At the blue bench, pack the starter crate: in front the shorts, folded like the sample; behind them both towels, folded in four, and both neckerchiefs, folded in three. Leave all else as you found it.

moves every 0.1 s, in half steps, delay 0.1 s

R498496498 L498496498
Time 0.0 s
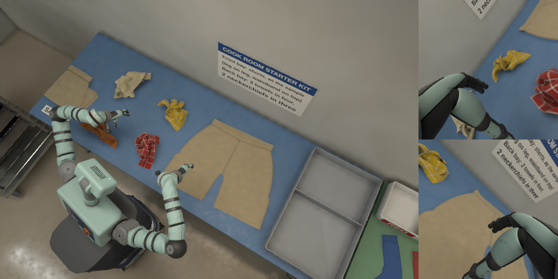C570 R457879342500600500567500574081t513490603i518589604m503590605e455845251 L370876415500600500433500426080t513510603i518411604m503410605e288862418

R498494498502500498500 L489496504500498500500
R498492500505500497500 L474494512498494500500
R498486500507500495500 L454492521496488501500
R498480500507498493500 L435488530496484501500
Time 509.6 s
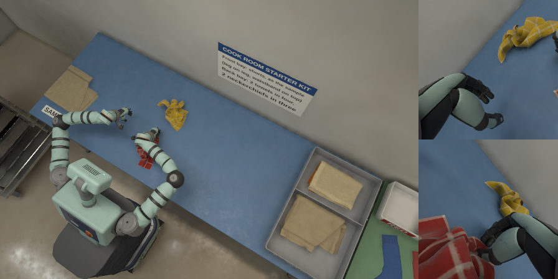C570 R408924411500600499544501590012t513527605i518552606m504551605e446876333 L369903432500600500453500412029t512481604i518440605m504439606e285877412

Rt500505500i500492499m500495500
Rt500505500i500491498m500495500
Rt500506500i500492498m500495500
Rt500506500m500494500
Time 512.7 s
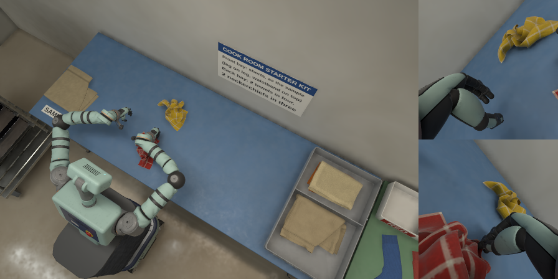C570 R409921409500600499544501590000t511543603i518537604m504539604e448874331 L369903432500600500453500412029t512481604i518440605m504439606e285877412

R511476494
R511478494
R509480493
R507484495t501494502i500505502m500502501
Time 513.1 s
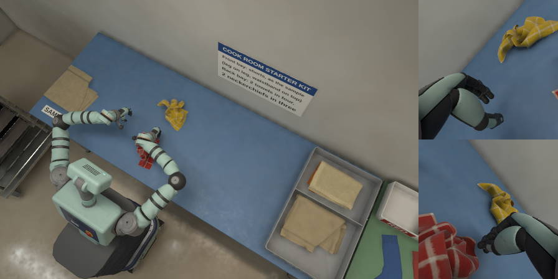C570 R411917408500600500544500590000t511543603i518537604m504539604e449872329 L369903432500600500453500412029t512481604i518440605m504439606e285877412

hold
Rt501495501i500504501
Rt501499499i500499500m500501500
Rt500499499i501500500m499501500
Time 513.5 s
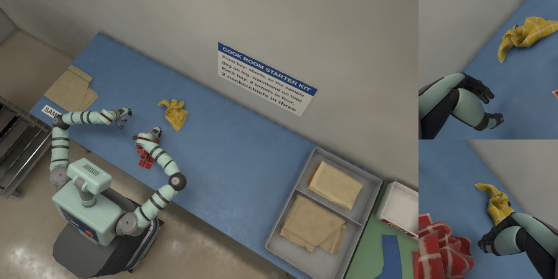C570 R412916408500600500544500590000t511541603i518541605m504540605e450871328 L369903432500600500453500412029t512481604i518440605m504439606e285877412

Rt500500499i501500500
Rt499498500i501502500m499502501
R501498496
Rt499498500i501501501
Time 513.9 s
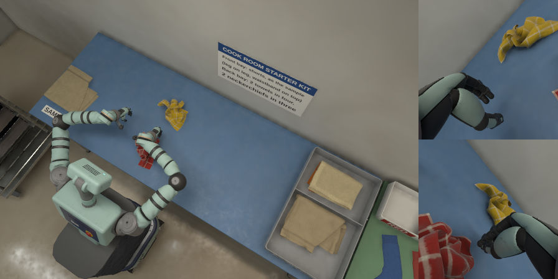C570 R412916408500600500544500590000t511541602i519540604m503540604e450871328 L369903432500600500453500412029t512481604i518440605m504439606e285877412

Ri501501501
Rt499498500i501501501
hold
Rt498498500
R505492495t498495500i501504501m499504502 L498494498500502500500t500504500i500496500m500496500
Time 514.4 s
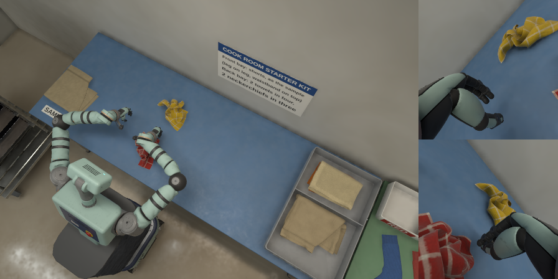C570 R413916408500600500544500590000t511541601i520540605m503540604e450871328 L369903432500600500453500412029t512481604i518440605m504439606e285877412

R516482488502498500500t498485502i502512503m499512503 L499488496500506500500
R529472480502496500500t498474502i502522503m498522503 L501480494498512502500
R543462472500496500500t498474501i501525502m498523501 L501474492497516504500m500499500
R549456471500496500500t500483500i500518500m500515499 L504472488495520503500
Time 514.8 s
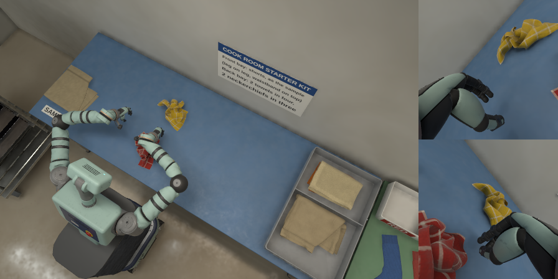C570 R417912405500600500542500591018t510524603i522553608m501555607e454869322 L369901432499600498447498415036t512485604i518436605m504436606e285876412

R547458471500494500500t501492500i499509499m502507499 L504472486495520503500
R545460471498494500500i498506498m502502499 L504476486495520503500
R543464470498494500500t501500501 L504480485495520503500
R541466470500494500500t501500501 L506484485495522505500
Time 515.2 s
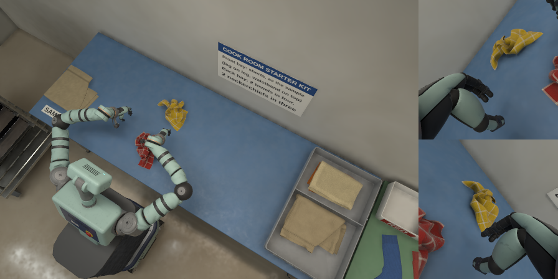C570 R427904400500600500538500592040t510512603i520564609m502566606e458867315 L370896430496600496436494423037t512485604i518436605m504436606e286875412

R539470470500494500500t501501501i499501498m501500500 L507490483495524507500
R535472469500492500500 L509496479495524509500
R533474471500492500500t501501500 L514498474494524511500
R533476471500492500500t502501500i499499499 L517496468496526514500
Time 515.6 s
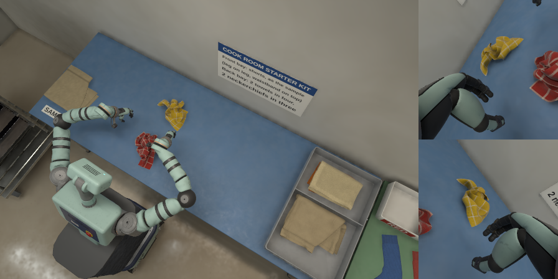C570 R435898394500600500533500594040t511513604i519566606m503566606e463866306 L371895426490599493424488436037t512485604i518436605m504436606e289875412

R533478471500492500500 L520496465496526515500
R533478473500490500500 L524496461494526515500
R531478472500490500500 L527498460494526513500
R529480472500492500500 L527498456494526513500
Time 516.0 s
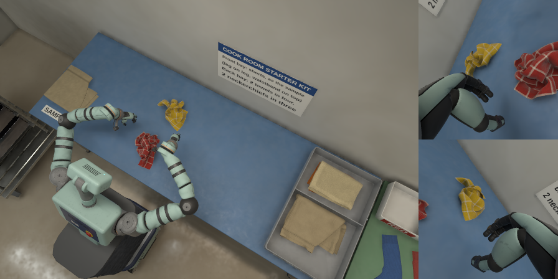C570 R443893388500600500527500596039t513513604i518564605m503566606e465866298 L376894419477597492415476453037t512485604i518436605m504436606e297873412

R528480474498492500500 L528498452494526513500
R528480474500492500500 L530498452496526514500
R526482474500492500500 L530498452496526514500e562500490
R526482474500490500500 L530498450494526513500
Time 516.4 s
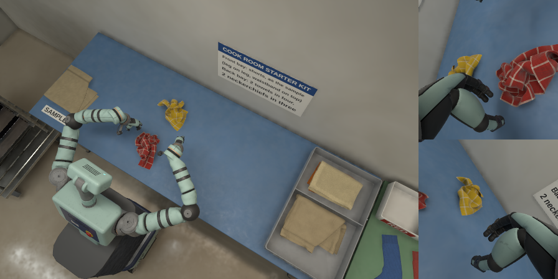C570 R451889382500600500520500598039t513513604i518564605m503566606e467865289 L383895408464593495410464474037t512485604i518436605m504436606e310870410

R526482476500490498500 L532498452494526513500
R524480477500492498500 L529496454494526513500
R522478477500492500500 L527498454494526513500
R520480477498490500500 L529500456496526515500
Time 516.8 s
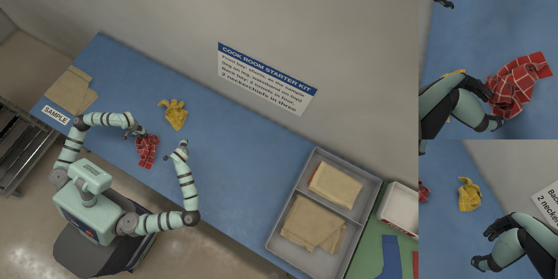C570 R456886377500600501513499599039t513513604i518564605m503566606e468865285 L389895399455589498411455492037t512485604i518436605m504436606e320869408

R522478475498490500500 L531504454499526516500
R524476475500490500500 L532512450504526515500
R522476475500490500500 L534520449504526515500
R520476477500488500500 L534526451504524515500
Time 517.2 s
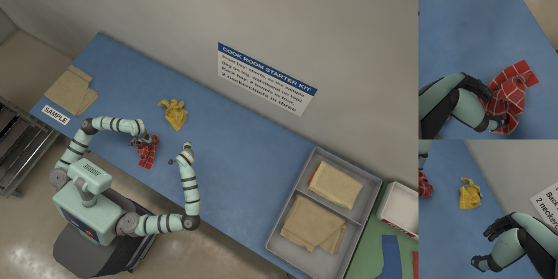C570 R462882372500600500506500600039t513513604i518564605m503566606e468865280 L396896389444583508418444510037t512485604i518436605m504436606e333866401

R520478479500488500500 L532530452504524515500
R517482482500490500500 L525530459504526515500
R512484486500490500500 L517530468504526515500
R506488489500490500500 L507528479504520511500
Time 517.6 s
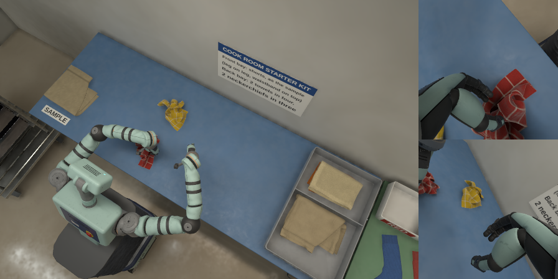C570 R467878367500600500497500600039t513513604i518564605m503566606e468864277 L404903379437575521429434523037t512485604i518436605m504436606e345868392

R503494492 L498526490501510506500e515530492
R503496496500498498500 L492524497500504502500
R502496498500498498500 L490526500
R500494498500498500500 L490520502
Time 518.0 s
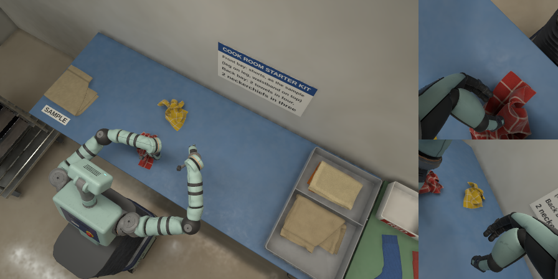C570 R469877366500600501492500600039t513513604i518564605m503566606e468865277 L405909376435570529436429529037t512485604i518436605m504436606e349873390

L490514502
R496496497 L492508501
L494502501
hold
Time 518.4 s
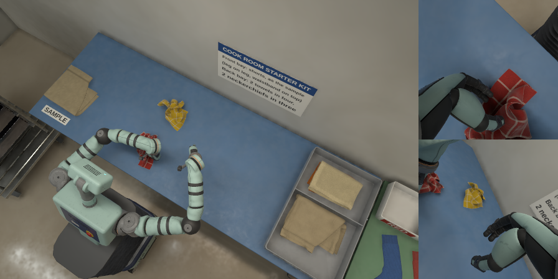C570 R469877365500600500491500600039t513513604i518564605m503566606e468865277 L403914377435571529436429529037t512485604i518436605m504436606e348876392

hold
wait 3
R496496501 L494496499
hold
hold
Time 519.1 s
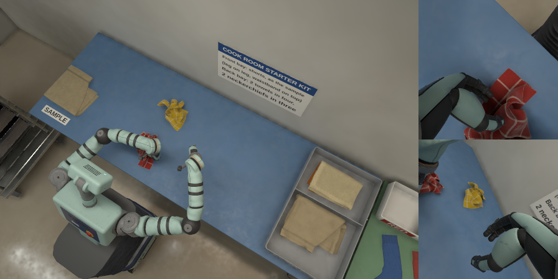C570 R469877366500600500491500600039t513513604i518564605m503566606e468865277 L403914377435571529436429529037t512485604i518436605m504436606e347876392

L496498499
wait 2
L494496501
L488496502
L481498505
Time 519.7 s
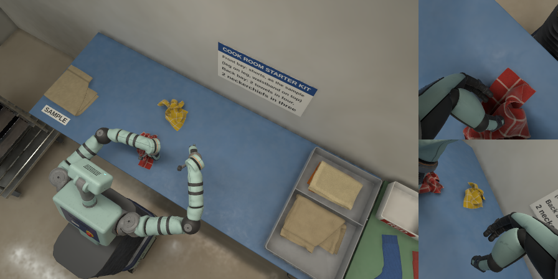C570 R469877366500600500491500600039t513513604i518564605m503566606e468865277 L402914377435571529436429529037t512485604i518436605m504436606e347876392

L478498509
L477496506
L477496506
L477496506
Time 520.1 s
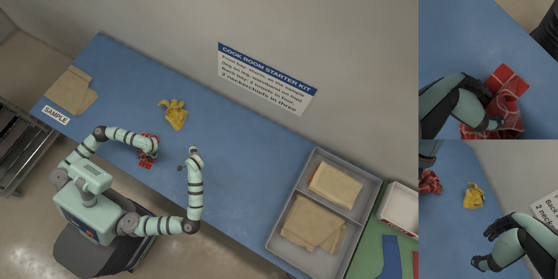C570 R469877366500600500491500600039t513513604i518564605m503566606e468865277 L398914379435571529435429529037t512485604i518436605m504436606e342875396

L477496506
L481496505
L487496506
L491498503
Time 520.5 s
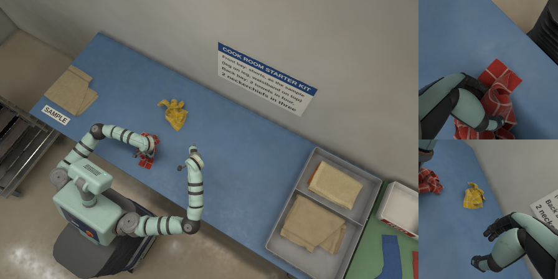C570 R469877366500600500491500600039t513513604i518564605m503566606e468865277 L394914381435571529435429529037t512485604i518436605m504436606e339875398

hold
hold
hold
Lt500495500i500505500m500506500
hold
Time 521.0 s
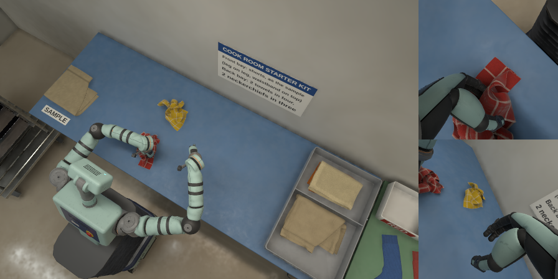C570 R469877366500600500491500600039t513513604i518564605m503566606e468865277 L393914381435571529436429529035t512485604i518437606m504437606e339875399

Li500506500m500506500
Lt500496500i500506500m500506500
Lt500496500i500506500m500506500
Li500506500m500506500
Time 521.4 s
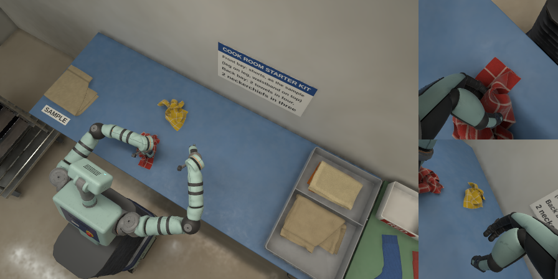C570 R469877366500600500491500600039t513513604i518564605m503566606e468865277 L393914381435571529436429529022t513479604i518444606m504445606e339875399

Lt500496500i500506500m500506500
Lt500496500i500506500m500506500
Lt500496500i500506500m500506500
Lt500496500i500506499m500506499
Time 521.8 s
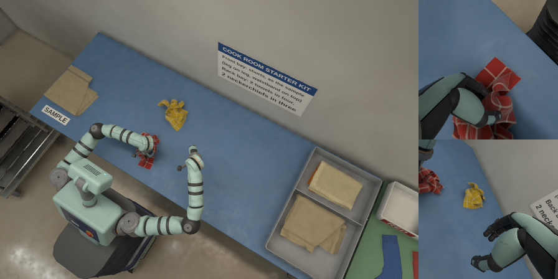C570 R469877366500600500491500600039t513513604i518564605m503566606e468865277 L393914381435571529436429529012t513475604i518450606m504451606e339875399

Lt500496500i500507499m500506499
Lt500495500i500506500m500506500
Lt500495500m500505500
Lt500495500i500505499m500505500
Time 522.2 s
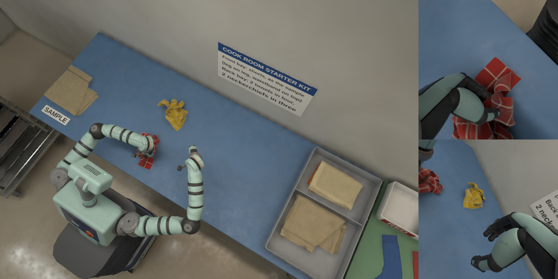C570 R469877366500600500491500600039t513513604i518564605m503566606e468865277 L393914381435571529436429529000t513471605i518457606m504458606e339875399

Lt500494500
Lt500494500i500504499
Lt500492499
Lt501489496i499507497m500505497
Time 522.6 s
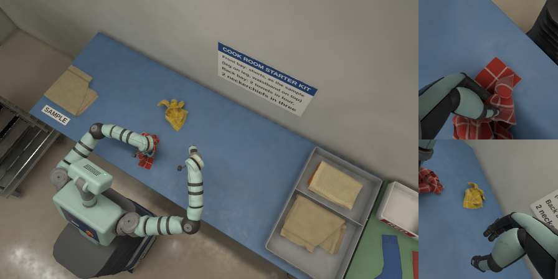C570 R469877366500600500491500600039t513513604i518564605m503566606e468865277 L393914381435571529436429529000t513469606i519459605m504460606e339875399

Lt503475489i497516492m501510494
Lt505464480i495523487m501514492
Lt505461477i495524485m502513492
L496496499t505463478
